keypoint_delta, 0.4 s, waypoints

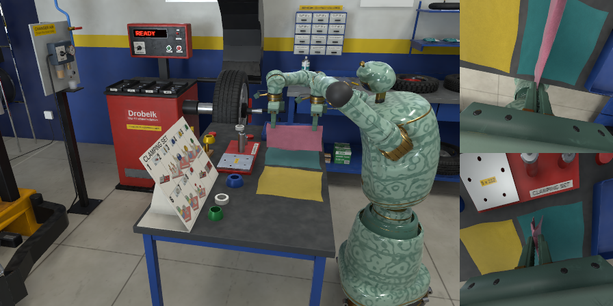R 199 548 1516, 0 100 0, 20 0 98, 9. L 383 550 1476, 0 100 0, 21 0 98, 2. Base. Camera 723, 0 41 91, 100 1 0

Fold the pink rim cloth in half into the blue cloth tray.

R500500500501500504499500496 L500500500502500504500500495 B498396502
